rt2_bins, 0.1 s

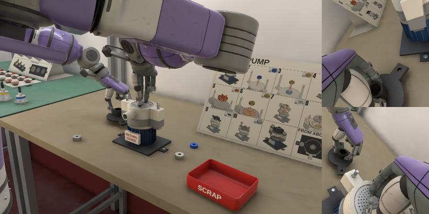R 469 3 145, 0 0 -100, 91 42 0, 25, tips 15 27 124, 24 67 125, 6 66 125, -10 40 66. L 549 182 42, 0 0 -100, -58 81 0, 25, tips 16 -25 124, 24 -66 126, 6 -65 125, -10 -43 56. Base. Camera -167 -525 416, 77 55 -33, 59 -81 3

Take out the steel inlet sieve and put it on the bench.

0 128 128 128 128 128 128 190 128 128 128 128 128 128 128 128 128 128 128 128 129 128 125 128 128 128 227 128 128 128 128 128 128 128 128 128 128 128 128 128 128 128
